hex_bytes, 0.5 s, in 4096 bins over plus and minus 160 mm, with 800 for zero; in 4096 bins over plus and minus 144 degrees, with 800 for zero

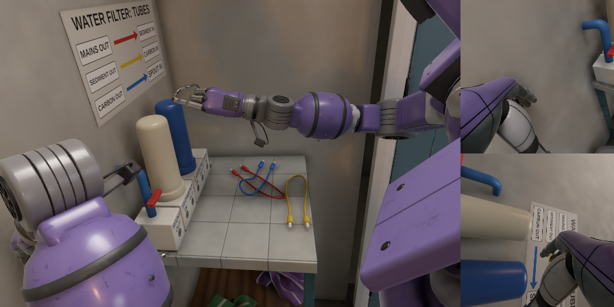R -123 260 763, -74 12 67, -62 -52 -59, 72, tips 15 -12 123, 15 106 124, 6 43 75, -10 40 66. L -259 335 302, 0 100 0, 84 0 -54, 96, tips 15 12 123, 21 -106 124, 4 -106 125, -13 -107 122. Base. Camera 555, -5 48 88, 99 10 0

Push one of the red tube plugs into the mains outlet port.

96600998AA03902B0441E800800800800800800800800800800800800800800800800800800000800800800800800800800800800800800800800800800
